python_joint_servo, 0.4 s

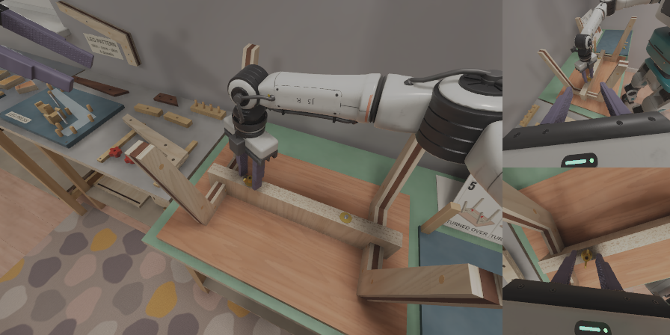R joints 86 5 -100 66 -89 79 113, 517 3 118, 0 0 -100, -78 -63 0, 46. L joints 106 61 -95 66 -32 91 -77, 513 288 411, 3 -82 -57, -100 -3 0, 66. Torso joints 390. Base. Head 0 50. Camera 147 0 595, 65 0 -76, 0 -100 0
right.servo_j([1.507, 0.083, -1.741, 1.155, -1.557, 1.384, 1.965])
right.gripper.move(0.046)
left.servo_j([1.849, 1.065, -1.659, 1.144, -0.559, 1.593, -1.349])
left.gripper.move(0.066)
torso.move(0.390)
base.move(0.000, 0.000, 0.000)
head.move(-0.001, 0.868)

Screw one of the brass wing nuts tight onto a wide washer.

right.servo_j([1.521, 0.032, -1.728, 1.121, -1.545, 1.406, 1.886])
left.servo_j([1.849, 1.065, -1.659, 1.143, -0.559, 1.594, -1.350])
head.move(-0.004, 0.867)
